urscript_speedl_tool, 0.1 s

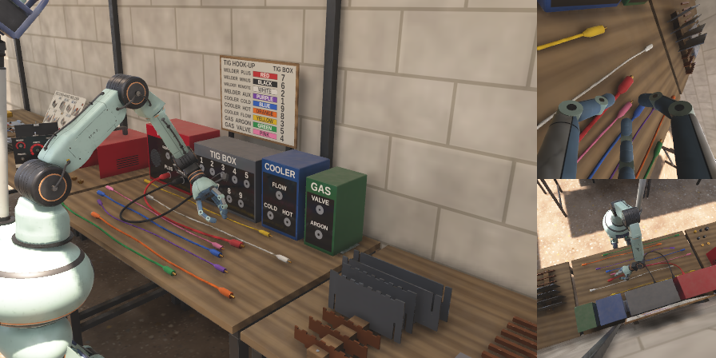R -162 689 1595, 54 66 -52, -34 -39 -85, 39, tips 0 -28 147, 24 14 146, -24 14 147. Base. Camera 782, 0 33 94, 100 -1 0

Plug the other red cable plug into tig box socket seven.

speedl(in_tool([0.007, 0.012, 0.114, -0.07, -0.07, 0.07]), a=5)
rq_move(184)
set_thumb([0.000, 0.000, 0.000])
set_index([0.000, 0.000, 0.000])
set_middle([0.000, 0.000, 0.000])
set_base([0.000, 0.000, 0.00])
